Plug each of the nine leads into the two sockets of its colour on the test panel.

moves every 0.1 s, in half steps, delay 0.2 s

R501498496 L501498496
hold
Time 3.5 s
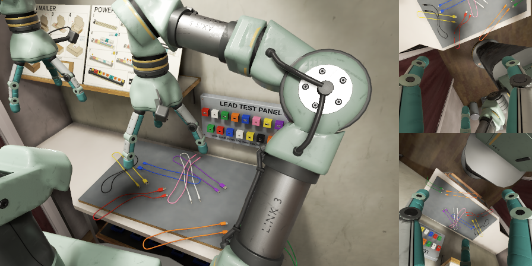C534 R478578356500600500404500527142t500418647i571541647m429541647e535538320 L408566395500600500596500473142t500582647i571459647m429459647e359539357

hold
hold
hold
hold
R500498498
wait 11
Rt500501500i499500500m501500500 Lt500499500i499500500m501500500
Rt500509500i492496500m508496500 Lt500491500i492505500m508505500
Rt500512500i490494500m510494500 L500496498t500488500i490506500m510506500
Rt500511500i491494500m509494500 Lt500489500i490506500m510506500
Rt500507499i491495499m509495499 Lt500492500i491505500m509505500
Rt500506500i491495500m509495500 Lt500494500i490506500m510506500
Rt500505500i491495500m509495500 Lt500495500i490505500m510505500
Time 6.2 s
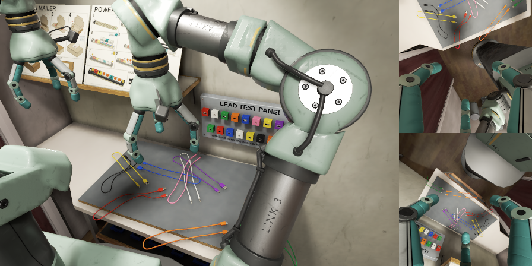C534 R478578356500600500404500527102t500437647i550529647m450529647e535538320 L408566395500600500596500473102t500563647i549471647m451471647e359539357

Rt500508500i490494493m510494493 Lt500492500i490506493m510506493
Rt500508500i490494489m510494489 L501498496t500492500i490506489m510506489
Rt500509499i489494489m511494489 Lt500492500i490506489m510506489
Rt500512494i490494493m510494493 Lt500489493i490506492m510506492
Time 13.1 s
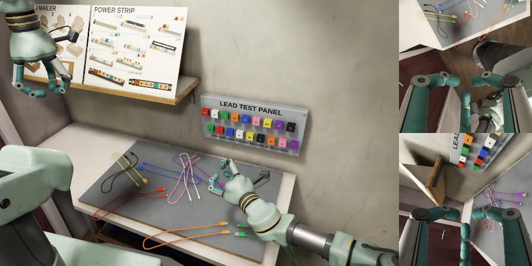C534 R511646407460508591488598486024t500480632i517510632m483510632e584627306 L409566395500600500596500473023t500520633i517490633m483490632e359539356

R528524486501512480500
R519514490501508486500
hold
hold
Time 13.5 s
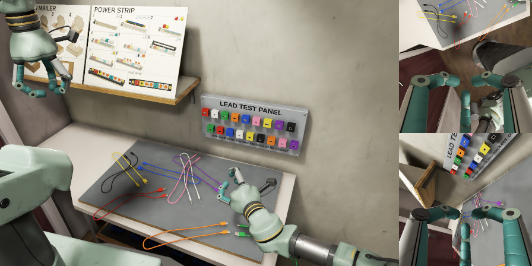C534 R518652405470512595501599488024t500480632i517510632m483510632e584628302 L409566395500600500596500473023t500520633i517490633m483490632e359539356

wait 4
R496496499
hold
hold
R496496499
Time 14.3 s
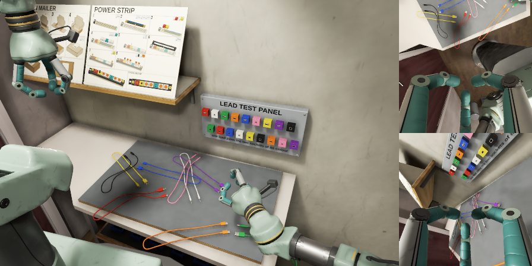C534 R519653405472512595503599488024t500480632i517510632m483510632e584629301 L409566395500600500596500473023t500520633i517490633m483490632e359539356

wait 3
L498500500
L497508505
L494526515499498504500
L489550528499498506500
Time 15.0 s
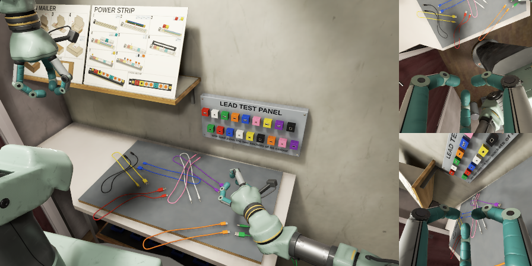C534 R518653405472512595503599488024t500480632i517510632m483510632e584629301 L409566395500600500596500473023t500520633i517490633m483490632e359539356

L484578542498496510500
L480606551496496509500
L477630556497494512500e475578574
L474652558498494510500
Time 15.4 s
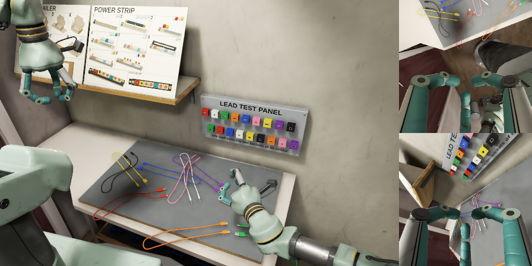C534 R518653405472512595503599488024t500480632i517510632m483510632e584629301 L408572399498600499597502474023t500520633i517490633m483490632e358542360

L473668553500494508500
L475680546501492506500
L476686531501492502500e455622563
L479686518502492499500e451628552
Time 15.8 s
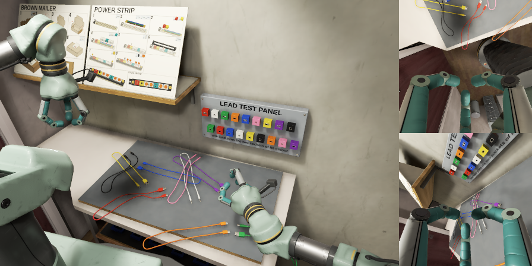C534 R518653405472512595503599488024t500480632i517510632m483510632e584629301 L404595408492600497597508477023t500520633i517490633m483490632e352555372

L481680502503492495500e448630539
L484668490504492493500e449624525
L485652478504490491500e452614513
L488634471504490491500e456600504
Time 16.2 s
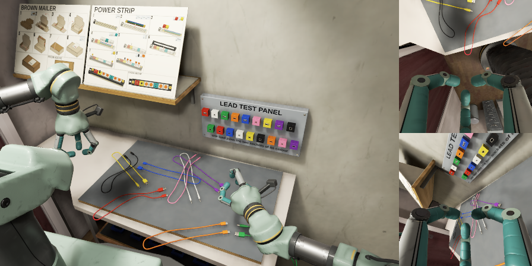C534 R518653405472512595503599488024t500480632i517510632m483510632e584629301 L400628412491600498598508482023t500520633i517490633m483490632e344575380

L491612467503490488500e462588497
L494590466502492490500
L495568470502494490500
L497546477501496494500
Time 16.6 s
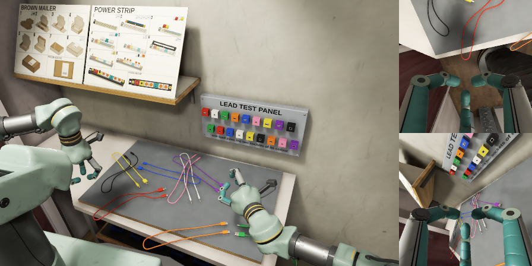C534 R518653405472512595503599488024t500480632i517510632m483510632e584629301 L399650408496600499599504487023t500520633i517490633m483490632e337591381

hold
L500510492500498498500
hold
L499498498
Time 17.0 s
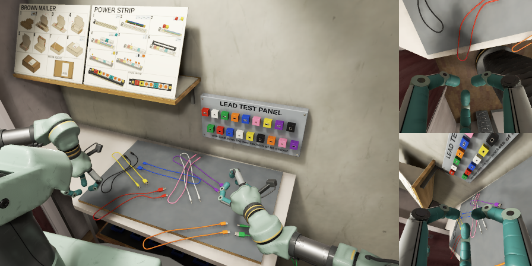C534 R518653405472512595503599488024t500480632i517510632m483510632e584629301 L398657405499600500599501490023t500520633i517490633m483490632e333598380

hold
hold
hold
hold
hold
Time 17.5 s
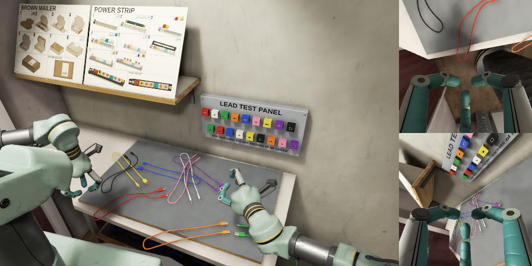C534 R518653405472512595503599488024t500480632i517510632m483510632e584629301 L398658405500600500600500490023t500520633i517490633m483490632e333599380

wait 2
B502501496
B507505483
B515510466
L499500504 B523515449
B529518438
B531519432
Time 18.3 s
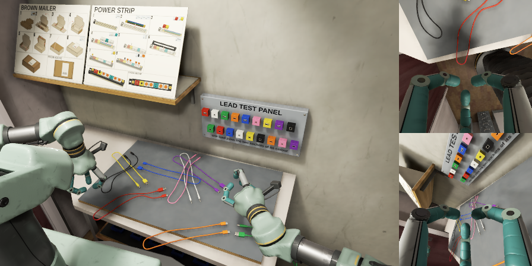C534 R523652403476512596503599489024t500480632i517510632m483510632e584629298 L403657409500600501599500486024t500520633i517490633m483490632e336599388

B531519433
B528517439
B522514450
B515509466
